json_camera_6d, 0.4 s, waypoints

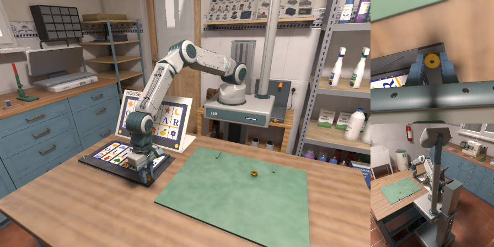R -143 201 755, 3 91 42, -59 36 -72, 24. Base. Camera 531, -3 -90 -43
{"arm": {"position": [-0.143, 0.201, 0.755], "rotation": [0.806, 0.225, -0.547, -0.590, 0.361, -0.722], "gripper": 0.024}, "base": [0.000, 0.000, 0.000]}

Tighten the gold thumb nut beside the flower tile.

{"arm": {"position": [-0.143, 0.201, 0.754], "rotation": [-0.033, 0.427, -0.904, -0.999, 0.020, 0.046], "gripper": 0.000}, "base": [0.000, 0.000, 0.000]}
